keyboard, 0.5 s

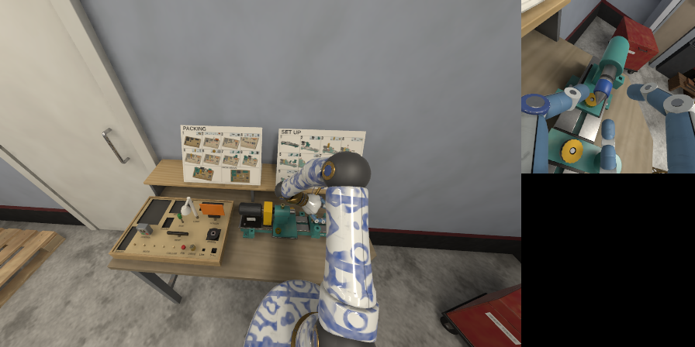R 306 642 454, 85 52 -5, -6 1 -100, 52, tips 0 -34 147, 29 17 147, -29 17 147. Base. Head 4 42. Camera 812, 0 67 74, 100 0 0

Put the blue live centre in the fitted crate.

> d25 f15 s4
